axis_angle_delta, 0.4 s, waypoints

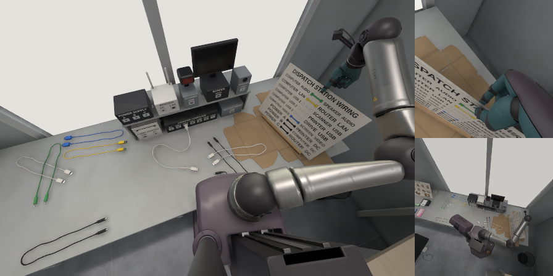R 443 -412 292, -16 31 -94, 44 -82 -35, 0, tips 16 37 123, 17 51 125, 7 45 63, -10 43 56, -22 42 51. Base. Head -6 61. Camera 7 143 753, 48 -5 -87, -11 -99 0

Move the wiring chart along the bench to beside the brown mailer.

position: 0.0 0.0 0.0; rotation: 0.17 0.19 0.97 0.4; gripper: 1.9; thumb: 0.0 -1.7 0.1; index: -0.2 2.3 0.0; middle: 0.0 -0.1 0.5; ring: 0.0 -0.2 0.4; little: 0.0 -0.2 0.4
base: 0.0 0.0 0.0
